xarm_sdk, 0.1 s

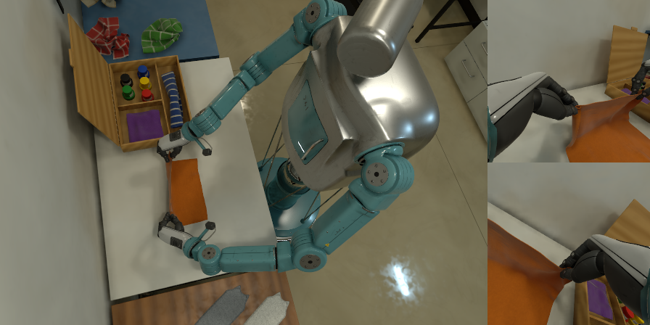R 545 -66 135, 19 15 -97, 98 -13 17, 0, tips 14 40 125, 23 48 125, 4 48 125. L 573 141 134, -1 -75 -66, -98 14 -14, 0, tips 15 -42 125, 23 -51 126, 5 -44 124. Base. Camera 531 404 1275, -20 -33 -92, -96 23 12
right.set_servo_cartesian([544.7, -65.6, 134.5, 170.2, -10.0, 83.9])
right.set_gripper_position(0)
right.move_thumb(13.8, 40.3, 124.8)
right.move_index(23.3, 48.0, 125.0)
right.move_middle(4.2, 48.2, 125.1)
left.set_servo_cartesian([572.6, 141.4, 134.2, -168.1, -47.9, -106.9])
left.set_gripper_position(0)
left.move_thumb(15.4, -41.7, 124.6)
left.move_index(22.7, -50.8, 125.8)
left.move_middle(5.1, -43.6, 123.9)
base.move(0.0, 0.0, 0.0)

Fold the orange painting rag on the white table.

right.set_servo_cartesian([552.0, -66.4, 128.4, 170.0, -10.0, 83.9])
right.move_thumb(17.1, 63.2, 115.5)
right.move_index(19.9, 34.7, 118.7)
right.move_middle(4.8, 40.8, 121.4)
left.set_servo_cartesian([580.5, 140.7, 126.7, -168.1, -47.7, -106.7])
left.move_thumb(17.0, -62.1, 116.0)
left.move_index(19.4, -36.8, 119.9)
left.move_middle(5.1, -39.7, 121.6)
base.move(0.0, 0.1, 0.0)
